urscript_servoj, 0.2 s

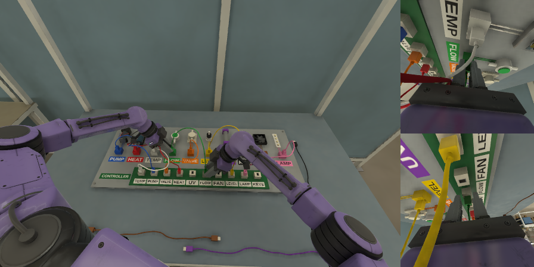R joints 64 -6 101 54 -69 -83 -38, 483 178 53, -21 46 -87, -91 -42 0, 28. L joints 81 77 75 90 -46 -59 -52, 508 384 53, 21 -45 -87, 91 42 0, 15. Torso joints 736. Base. Camera 123 36 691, 61 30 -73, 45 -89 0
servoj([1.1237, -0.1033, 1.7673, 0.9443, -1.1967, -1.4455, -0.6607]) # right
rq_move(179) # right
servoj([1.4197, 1.3462, 1.3049, 1.5748, -0.8042, -1.0377, -0.9022]) # left
rq_move(215) # left
set_torso([0.736])
set_base([0.000, 0.000, 0.0000])

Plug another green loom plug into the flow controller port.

servoj([1.1225, -0.0945, 1.7596, 0.9596, -1.2074, -1.4258, -0.6355]) # right
rq_move(158) # right
servoj([1.4172, 1.3349, 1.3075, 1.5523, -0.7802, -1.0605, -0.9338]) # left
rq_move(158) # left
set_base([0.000, 0.000, 0.0004])
